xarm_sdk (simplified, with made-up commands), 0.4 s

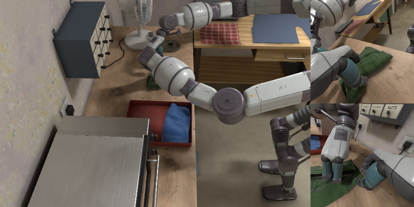R 856 -185 867, -3 35 -94, 79 59 19, 26, tips 22 35 153, 30 81 154, 6 82 154. L 784 -98 841, 1 4 -100, 45 89 4, 37, tips 23 -30 153, 30 -87 154, 6 -87 154. Base. Camera 700 984 1855, 9 -67 -74, -100 -9 -4
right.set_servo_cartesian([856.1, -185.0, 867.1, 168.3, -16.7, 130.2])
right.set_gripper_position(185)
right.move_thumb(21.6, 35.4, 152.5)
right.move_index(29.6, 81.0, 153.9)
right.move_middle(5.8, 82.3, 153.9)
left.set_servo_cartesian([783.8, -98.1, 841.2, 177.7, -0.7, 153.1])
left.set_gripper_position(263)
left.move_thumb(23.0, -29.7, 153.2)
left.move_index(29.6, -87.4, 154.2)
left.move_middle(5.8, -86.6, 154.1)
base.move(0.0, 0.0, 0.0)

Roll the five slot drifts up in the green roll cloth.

right.set_servo_cartesian([853.6, -174.3, 863.7, 178.5, -16.4, 130.9])
right.set_gripper_position(217)
right.move_thumb(21.6, 32.3, 153.5)
right.move_index(29.6, 83.0, 154.9)
right.move_middle(5.8, 82.7, 155.1)
left.set_servo_cartesian([784.2, -97.6, 835.2, 177.6, -0.7, 152.9])
left.set_gripper_position(160)
left.move_thumb(22.6, -41.1, 151.0)
left.move_index(29.6, -79.6, 152.8)
left.move_middle(6.1, -84.1, 152.9)
base.move(-0.1, 0.0, 0.0)
